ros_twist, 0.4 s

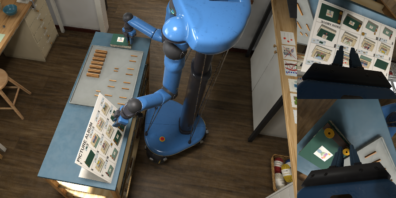R 380 -356 57, 0 0 -100, -84 55 0, 22. L 371 423 210, 50 0 -87, 0 100 0, 22. Base. Camera 155 1089 1510, 3 -54 -84, -100 -6 1

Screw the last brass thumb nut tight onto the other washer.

right_twist: {linear: {x: -0.002, y: 0.005, z: -0.003}, angular: {x: 0.00, y: 0.00, z: -2.10}}
right_gripper: {position: 0.000}
left_twist: {linear: {x: 0.000, y: 0.000, z: 0.000}, angular: {x: 0.00, y: 0.00, z: 0.00}}
left_gripper: {position: 0.022}
cmd_vel: {linear: {x: 0.000, y: 0.000}, angular: {z: 0.000}}
